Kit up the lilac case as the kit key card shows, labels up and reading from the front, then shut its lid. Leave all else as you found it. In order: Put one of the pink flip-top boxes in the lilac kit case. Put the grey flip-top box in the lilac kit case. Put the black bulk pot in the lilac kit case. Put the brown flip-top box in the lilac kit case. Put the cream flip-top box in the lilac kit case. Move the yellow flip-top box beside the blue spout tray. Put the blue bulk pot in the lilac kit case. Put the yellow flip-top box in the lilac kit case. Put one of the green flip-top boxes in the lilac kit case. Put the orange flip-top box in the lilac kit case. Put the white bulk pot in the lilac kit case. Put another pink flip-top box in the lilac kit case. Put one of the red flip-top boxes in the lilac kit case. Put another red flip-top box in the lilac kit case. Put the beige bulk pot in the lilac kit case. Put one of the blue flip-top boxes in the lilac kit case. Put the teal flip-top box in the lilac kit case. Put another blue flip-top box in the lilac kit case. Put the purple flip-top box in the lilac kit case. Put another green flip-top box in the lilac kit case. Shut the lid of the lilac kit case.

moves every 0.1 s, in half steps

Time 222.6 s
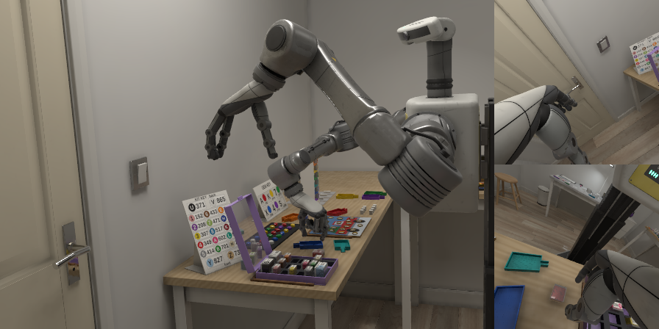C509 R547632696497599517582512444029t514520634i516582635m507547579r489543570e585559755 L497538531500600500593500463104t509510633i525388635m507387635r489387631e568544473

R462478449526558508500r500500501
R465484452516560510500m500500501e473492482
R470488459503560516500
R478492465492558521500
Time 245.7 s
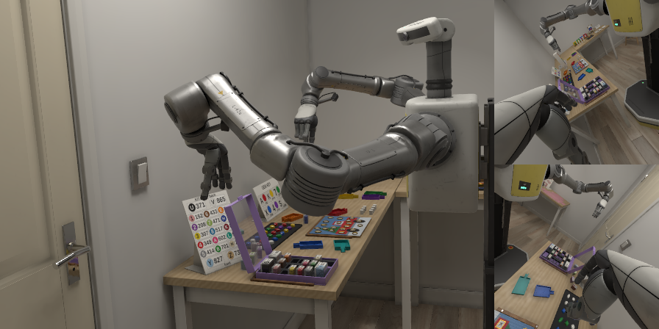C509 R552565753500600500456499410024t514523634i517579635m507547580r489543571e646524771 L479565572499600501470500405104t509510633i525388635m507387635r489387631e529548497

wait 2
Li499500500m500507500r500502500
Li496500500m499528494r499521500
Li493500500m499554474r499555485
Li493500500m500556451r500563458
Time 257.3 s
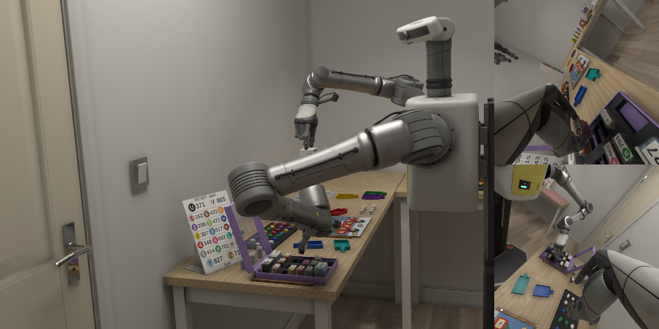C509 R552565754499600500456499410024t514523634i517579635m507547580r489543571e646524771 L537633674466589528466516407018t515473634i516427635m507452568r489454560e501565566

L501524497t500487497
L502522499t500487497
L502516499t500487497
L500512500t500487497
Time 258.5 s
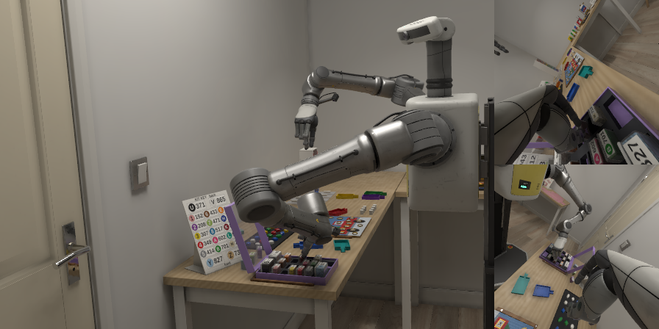C509 R552565753499600500456499410024t514523634i517579635m507547580r489543571e646524771 L537640674470593523466512407000t517462632i518441632m507452568r489454560e501567568

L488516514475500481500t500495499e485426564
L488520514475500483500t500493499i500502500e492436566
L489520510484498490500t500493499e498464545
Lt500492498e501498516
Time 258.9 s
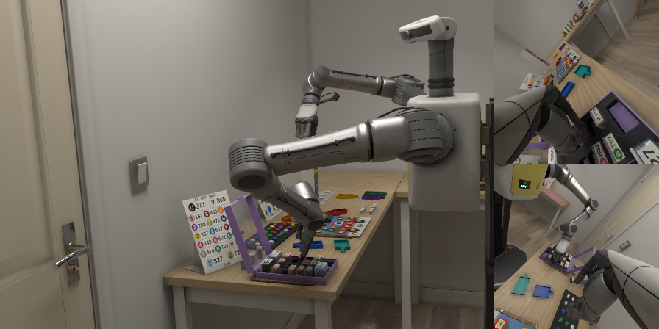C509 R552565753499600500456499410024t514523634i517579635m507547580r489543571e646524771 L537640675480598508467501406000t516465633i519445631m507451568r489454560e499552579

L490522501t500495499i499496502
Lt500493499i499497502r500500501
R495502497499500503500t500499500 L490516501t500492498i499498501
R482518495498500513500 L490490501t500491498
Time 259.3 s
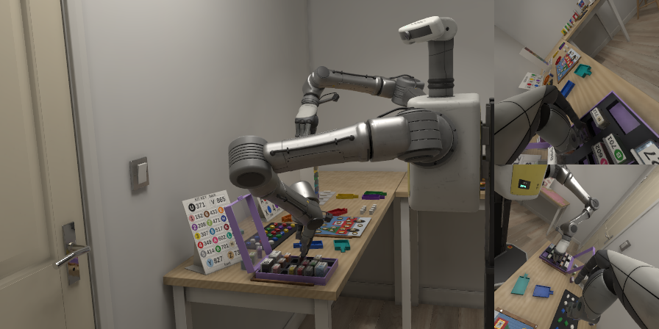C509 R552565753498600499456499410024t514523634i517579635m507547580r489543571e646524771 L537640675481598508468501405000t516465633i519446631m507451568r489454561e499551580

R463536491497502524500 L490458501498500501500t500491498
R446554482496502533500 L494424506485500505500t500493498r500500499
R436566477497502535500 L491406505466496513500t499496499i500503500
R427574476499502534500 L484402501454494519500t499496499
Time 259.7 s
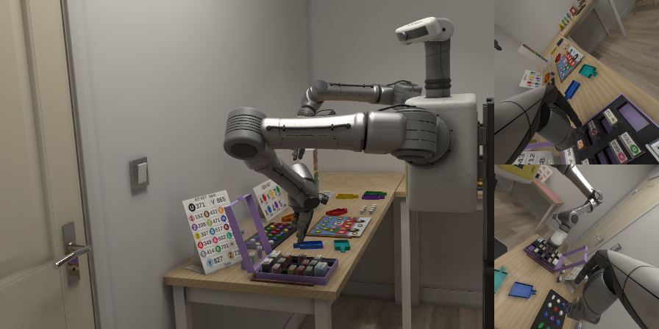C509 R539577751478598497456487411024t514522634i517579635m507547580r489543571e646530772 L534627676477597496469488406000t517458631i518444632m507451568r489454560e500529589

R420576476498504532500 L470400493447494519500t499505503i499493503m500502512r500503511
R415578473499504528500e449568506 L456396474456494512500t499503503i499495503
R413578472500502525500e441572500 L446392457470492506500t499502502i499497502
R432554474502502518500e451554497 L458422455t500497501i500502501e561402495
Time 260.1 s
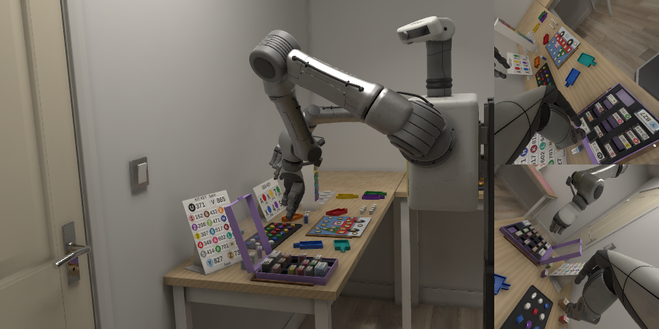C509 R521593746460591496458477412024t514522634i517579635m507547580r489543571e636544772 L525606671469589466475458413000t517461634i517439635m507453579r489457571e521486605

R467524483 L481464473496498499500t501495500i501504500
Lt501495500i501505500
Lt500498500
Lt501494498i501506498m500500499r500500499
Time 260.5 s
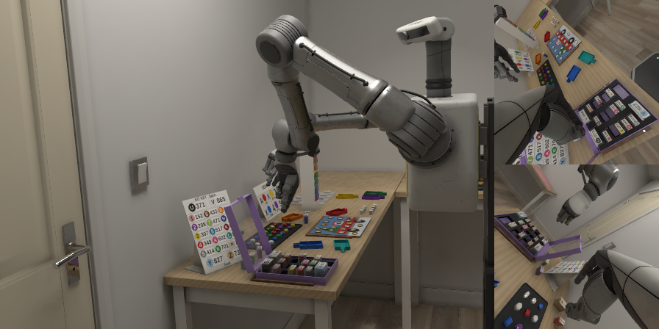C509 R517597745456590497458477412024t514522634i517579635m507547580r489543571e634547772 L522601668470588465476457413000t517457635i518443636m507453580r489457571e524481604

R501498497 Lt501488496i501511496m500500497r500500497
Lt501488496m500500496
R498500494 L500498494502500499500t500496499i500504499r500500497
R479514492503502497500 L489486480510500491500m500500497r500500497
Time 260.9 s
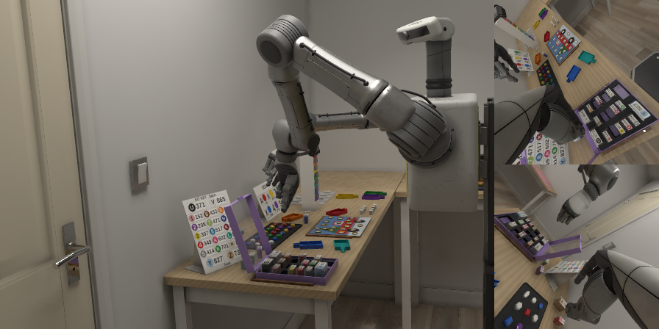C509 R517597745456590497458477412024t514522634i517579635m507547580r489543571e633547772 L522601668470588465476457413000t518456634i518444636m507453576r489456568e524481604

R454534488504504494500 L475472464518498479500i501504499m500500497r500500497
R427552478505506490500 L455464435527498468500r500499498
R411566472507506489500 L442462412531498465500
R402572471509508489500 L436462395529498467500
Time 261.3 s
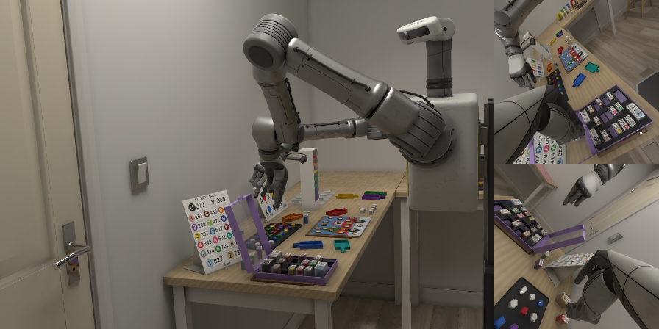C509 R503608742462593501454482413024t514522634i517579635m507547580r489543571e618554769 L515595657488597481470478407000t517456635i518444636m507453573r489456565e514484575

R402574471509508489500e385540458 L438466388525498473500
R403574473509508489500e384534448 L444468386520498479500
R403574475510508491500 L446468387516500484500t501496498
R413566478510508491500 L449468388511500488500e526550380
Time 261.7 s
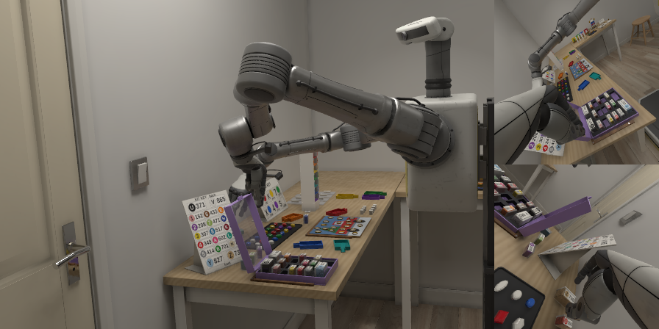C509 R482624737471596508448491415024t514522634i517579635m507547580r489543571e593562759 L502588634504600498469499405000t517456634i518444636m507453573r489456565e511501535

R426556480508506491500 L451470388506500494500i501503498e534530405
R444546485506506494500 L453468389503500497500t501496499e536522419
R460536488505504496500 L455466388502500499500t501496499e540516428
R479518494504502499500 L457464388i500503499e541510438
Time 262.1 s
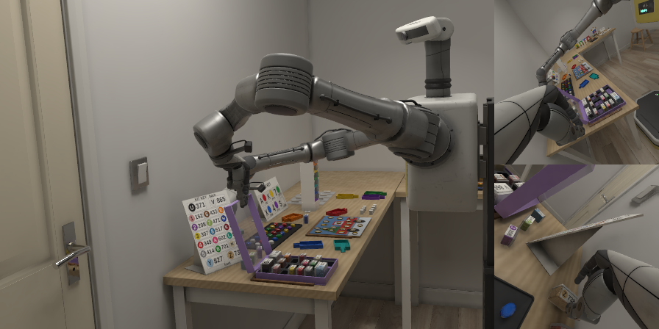C509 R469635734478597512445498417024t514522634i517579635m507547580r489543571e577567747 L491581611506600503470505405000t517456634i519443635m507453573r489456565e520506515

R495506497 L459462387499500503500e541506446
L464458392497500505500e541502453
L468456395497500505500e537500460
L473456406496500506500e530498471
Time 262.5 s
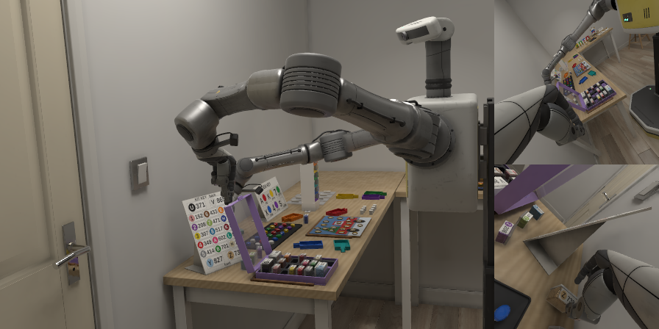C509 R468636733478597513444499417024t514522634i517579635m507547580r489543571e576567745 L484574590504600503470504405000t518456634i518443635m507453573r489456565e531506502

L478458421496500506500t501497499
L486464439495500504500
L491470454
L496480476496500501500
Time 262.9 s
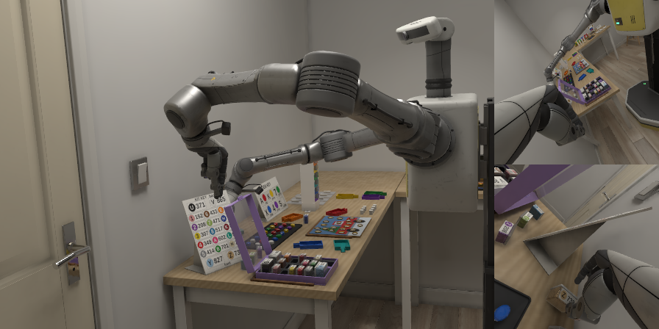C509 R468636733478597513444499417024t514522634i517579635m507547580r489543571e576567745 L479566573500600501470501405000t518456634i518443635m507453573r489456565e537506497

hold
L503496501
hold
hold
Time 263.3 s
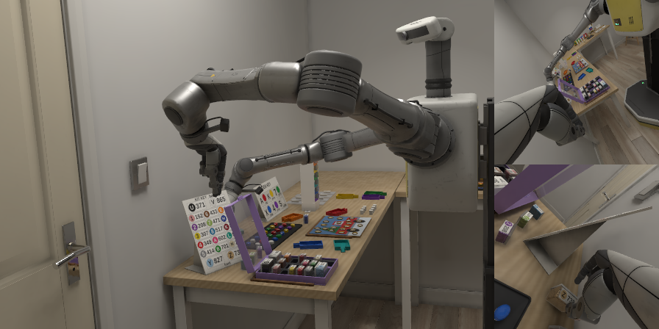C509 R468636733478597513444499417024t514522634i517579635m507547580r489543571e576567745 L478565572500600500470500405000t518456634i518443635m507453573r489456565e537506497

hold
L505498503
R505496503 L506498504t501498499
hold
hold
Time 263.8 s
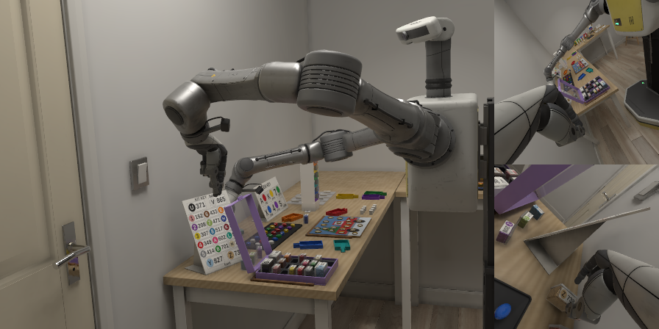C509 R468636734478597513444499417024t514522634i517579635m507547580r489543571e576567746 L479565572500600500470500405000t517456634i518443635m507453573r489456565e537506497

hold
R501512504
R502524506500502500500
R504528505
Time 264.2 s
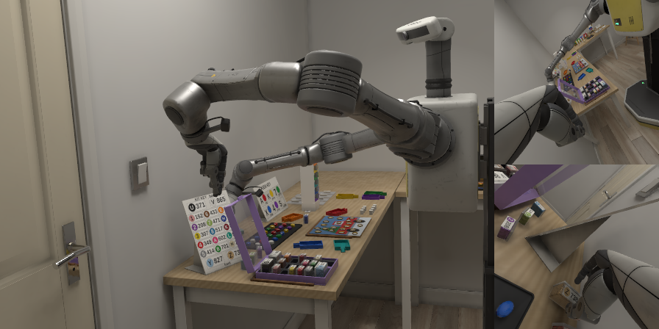C509 R468638734478597513444499417024t514522634i517579635m507547580r489543571e576569744 L479565572500600500470500405000t517456634i518443635m507453573r489456565e537506497

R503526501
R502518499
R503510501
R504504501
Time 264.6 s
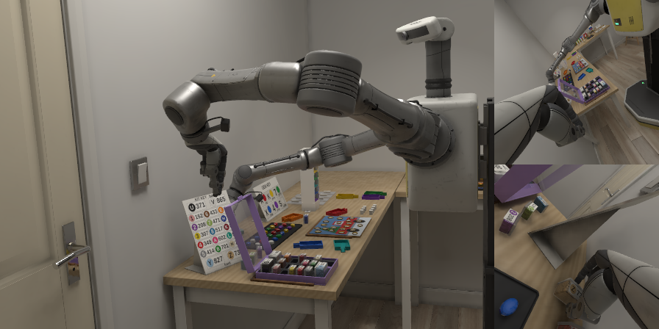C509 R468643735478597514444499417024t514522634i517579635m507547580r489543571e575571743 L479565572500600500470500405000t517456634i518443635m507453573r489456565e537506497

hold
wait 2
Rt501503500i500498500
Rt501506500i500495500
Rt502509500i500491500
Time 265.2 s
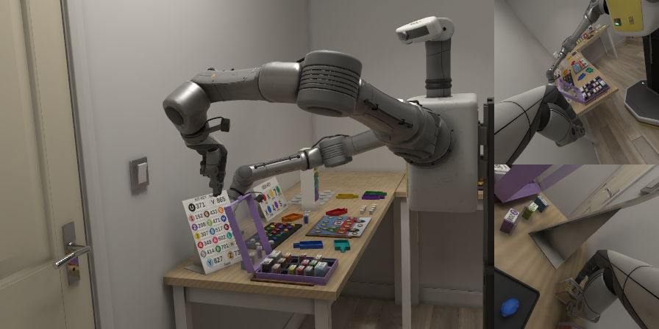C509 R468643734478597514444499417021t514525634i517577635m507547580r489543571e575571743 L479565572500600500470500405000t517456634i518443635m507453573r489456565e537506497

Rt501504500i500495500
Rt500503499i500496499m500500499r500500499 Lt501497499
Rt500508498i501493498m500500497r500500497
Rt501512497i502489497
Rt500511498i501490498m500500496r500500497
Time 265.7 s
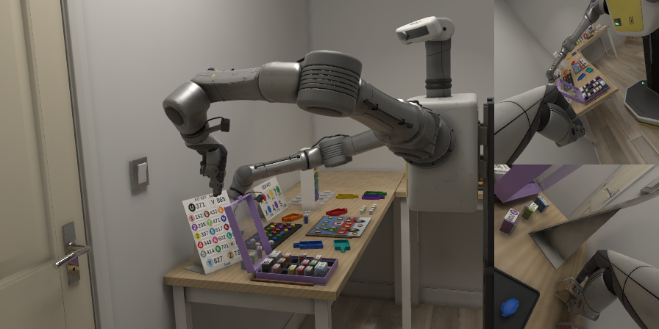C509 R468643734478597514444499417012t515531633i517571635m507547578r489543569e575571743 L479565572500600500470500405000t517456634i518443635m507453573r489456565e537506497

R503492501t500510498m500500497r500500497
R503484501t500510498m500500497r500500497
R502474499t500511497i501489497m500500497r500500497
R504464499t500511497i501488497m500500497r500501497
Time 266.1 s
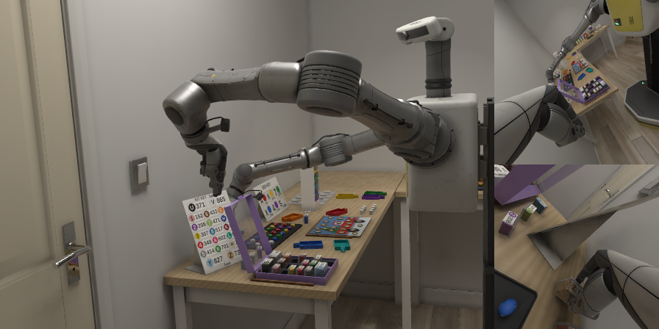C509 R468642734478597514444499417012t515531634i517571635m507547574r489543566e575570744 L479565572500600500470500405000t517456634i518443635m507453573r489456565e537506497

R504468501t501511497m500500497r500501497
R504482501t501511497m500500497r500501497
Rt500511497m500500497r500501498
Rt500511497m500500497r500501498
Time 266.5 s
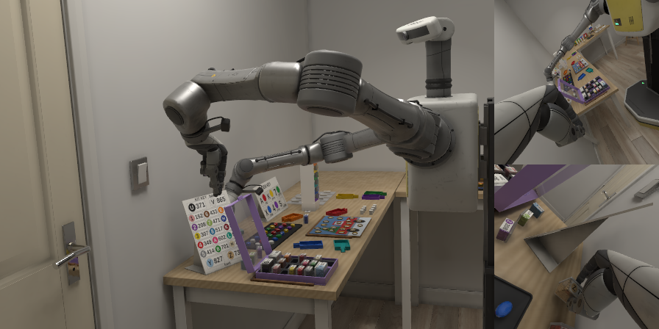C509 R468637734478597514444499417012t515531634i516571635m507547570r489545562e576568745 L479565572500600500470500405000t517456634i518443635m507453573r489456565e537506497

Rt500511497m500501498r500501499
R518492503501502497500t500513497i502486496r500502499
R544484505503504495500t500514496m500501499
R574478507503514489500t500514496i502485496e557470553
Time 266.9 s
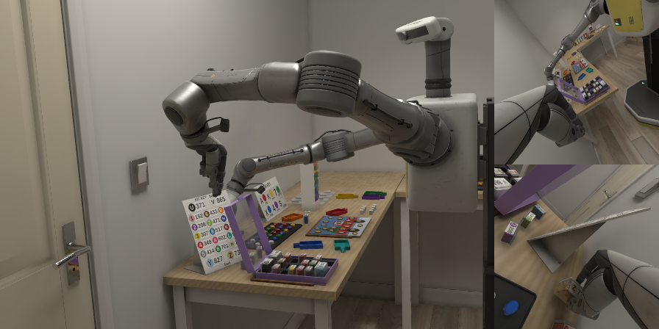C509 R472636735480597515442501418012t515531634i516570635m507548568r489547560e580567749 L478565572500600500470500405000t517456634i518443635m507453573r489456565e537506497

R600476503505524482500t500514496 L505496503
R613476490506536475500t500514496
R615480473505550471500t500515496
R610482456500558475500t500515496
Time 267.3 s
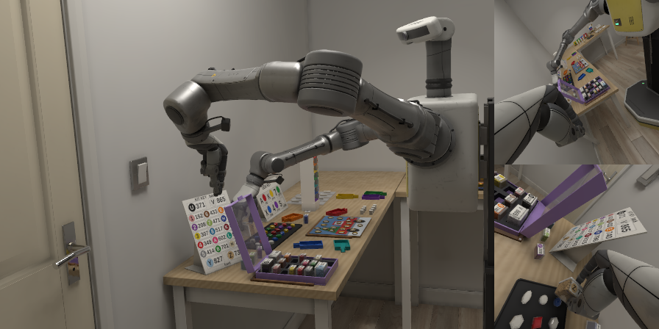C509 R495631733501598522425515436012t515531634i516570635m507549567r489547560e595558761 L479565572500600500470500405000t517456634i518443635m507453573r489456565e537506497

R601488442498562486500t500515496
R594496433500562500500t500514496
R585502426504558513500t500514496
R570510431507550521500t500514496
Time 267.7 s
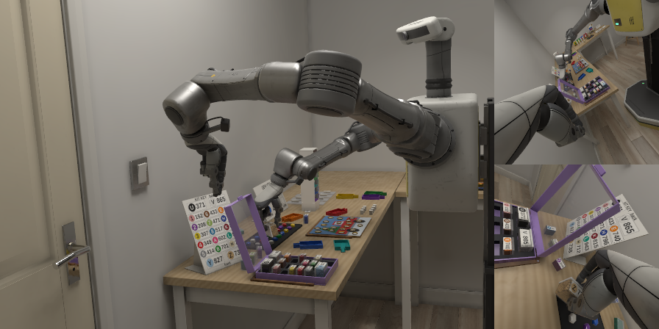C509 R513630721512597519406517470012t515531634i516570635m507549567r489547560e607563765 L479565572500600500470500405000t517456634i518443635m507453573r489456565e537506497

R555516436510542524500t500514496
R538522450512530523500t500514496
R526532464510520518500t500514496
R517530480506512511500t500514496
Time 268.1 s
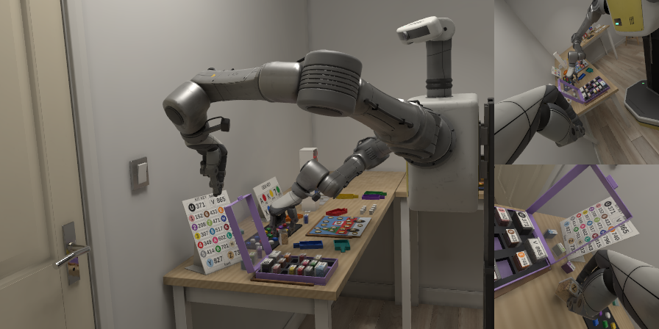C509 R523635709500597525400500498012t515531634i516570635m507549567r489547560e610579761 L479565572500600500470500405000t517456634i518443635m507453573r489456565e537506497

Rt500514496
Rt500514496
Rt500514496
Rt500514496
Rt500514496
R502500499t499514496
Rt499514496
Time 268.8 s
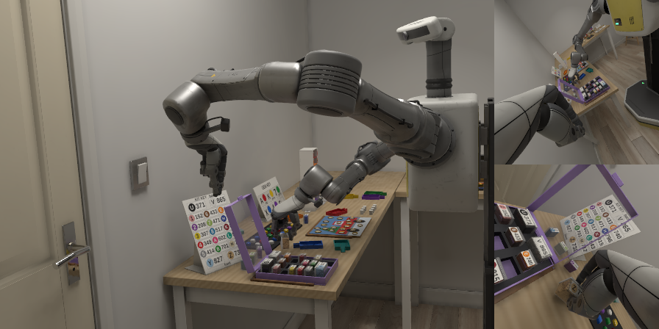C509 R524637708499597526400499501012t515531634i516570635m507549567r489547560e611581760 L479565572500600500470500405000t517456634i518443635m507453573r489456565e537506497

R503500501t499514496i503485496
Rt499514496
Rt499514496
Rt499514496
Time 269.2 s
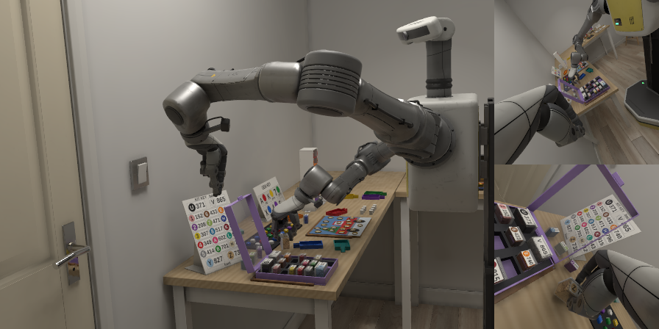C509 R524637708499597526400499501012t515531634i517570635m507549567r489547560e611582760 L479565572500600500470500405000t517456634i518443635m507453573r489456565e537506497

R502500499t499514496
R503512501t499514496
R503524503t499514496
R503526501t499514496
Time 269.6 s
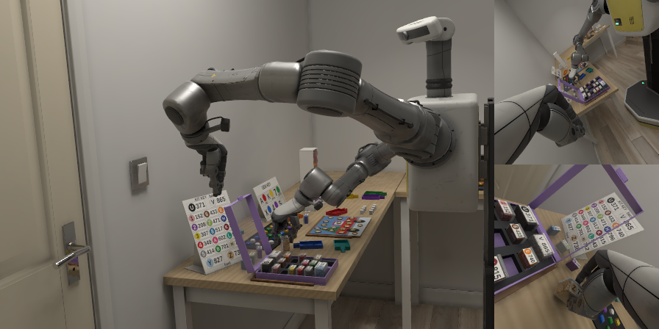C509 R524640708499597526400499501012t515531634i517570635m507549567r489547560e611583759 L479565572500600500470500405000t517456634i518443635m507453573r489456565e537506497

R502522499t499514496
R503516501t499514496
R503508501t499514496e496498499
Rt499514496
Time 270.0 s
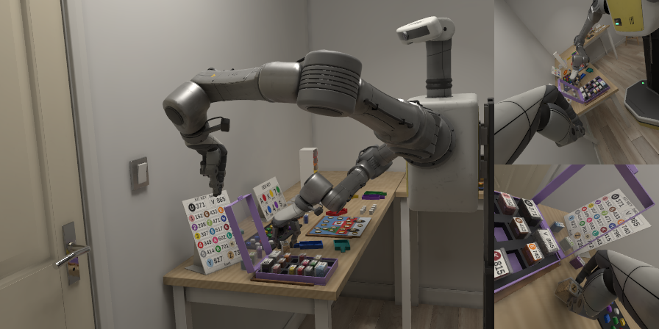C509 R524643708499597526400499501012t515531634i517570635m507549567r489547560e612585758 L479565572500600500470500405000t517456634i518443635m507453573r489456565e537506497

Rt499514496
Rt499514496
Rt499514496
Rt500511498i501489497 Li500502499
Rt500504499i500496499 Lt499507501i499493502m500500502r500500502
Rt500499500i500501500 Lt496524501i498475502m500500505r500501504
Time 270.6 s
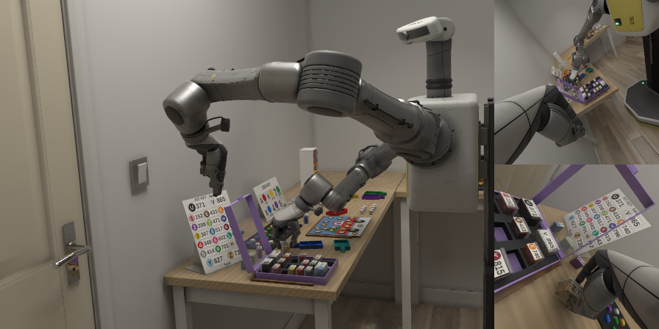C509 R524643708499597526400499501013t515531634i517570635m507549567r489547560e612584758 L479565572500600500470500405000t517457634i518442636m507453574r489456566e537506497

R502496499 Lt495531501i499468501m500500502r500501506
Ri500501500 Lt495529499m500500502
Rt500499500i500501500 Li499483498m500500502
R503496501t499497500i500503500 Lt499507499m500500504
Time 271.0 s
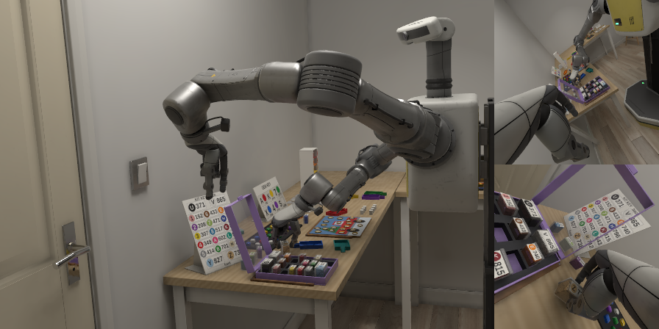C509 R524643708499597526400499501015t515529634i517572636m507549567r489547560e611584758 L479565572500600500470500405042t512490634i517410636m507453577r489457571e537506497

R503490501t499493500i500506500m500499504r500499503
R503482501t499494500m500499506r500497506 L506500506i500499500
R502468499i499504500m500500506r500497507 L516506529501498504500
R503452503499498498500m500500507r500498507 L527516556502496508500i500501500
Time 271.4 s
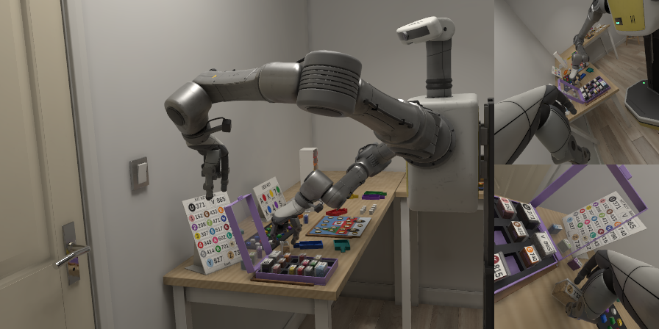C509 R524641708499597526400499500023t514523634i517578636m507547572r489545564e611582759 L479566573500600500471500404046t512492634i516406636m507453580r489457571e537506497

R506426513496492495500m500500506r500499505 L538528582502494512500t500499500
R511404526490484489500m500499505 L546538601502492512500i500501500e478492522
R518394541486474483500m500500502r500500502 L549542612502490512500e469486533
R525392551485466480500m500500502 L549544617503490510500
